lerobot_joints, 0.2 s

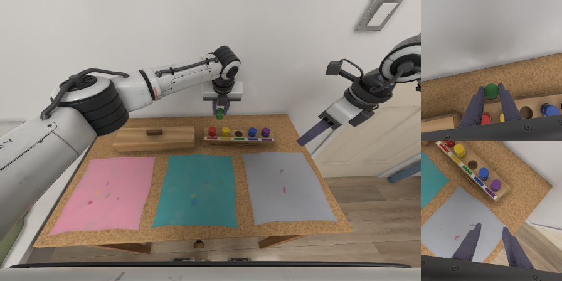R joints 92 69 -86 111 -89 84 -172, 459 -310 938, 18 11 -98, 56 -83 1, 49. L joints 86 -4 -88 52 67 -76 57, 644 -40 893, 39 -1 -92, -2 -100 0, 31. Torso joints 331. Base. Head 0 50. Camera 147 0 1296, 64 0 -77, 0 -100 0
{"right_j1.pos": 92.1, "right_j2.pos": 69.2, "right_j3.pos": -86.0, "right_j4.pos": 111.1, "right_j5.pos": -89.2, "right_j6.pos": 83.6, "right_j7.pos": -172.4, "right_grip.pos": 39, "left_j1.pos": 86.3, "left_j2.pos": -4.0, "left_j3.pos": -88.5, "left_j4.pos": 51.7, "left_j5.pos": 66.9, "left_j6.pos": -76.0, "left_j7.pos": 56.9, "left_grip.pos": 24, "t1.pos": 331.5, "forward.pos": 0.0, "left.pos": 0.0, "turn_left.pos": 0.0, "pan.pos": 0.0, "tilt.pos": 50.1}

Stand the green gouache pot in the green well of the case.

{"right_j1.pos": 92.2, "right_j2.pos": 69.2, "right_j3.pos": -85.9, "right_j4.pos": 111.1, "right_j5.pos": -89.1, "right_j6.pos": 83.6, "right_j7.pos": -172.4, "right_grip.pos": 39, "left_j1.pos": 87.1, "left_j2.pos": -8.7, "left_j3.pos": -90.1, "left_j4.pos": 48.3, "left_j5.pos": 68.0, "left_j6.pos": -75.5, "left_j7.pos": 58.6, "left_grip.pos": 22, "t1.pos": 331.2, "forward.pos": -0.1, "left.pos": 0.0, "turn_left.pos": 0.0, "pan.pos": 0.1, "tilt.pos": 50.0}
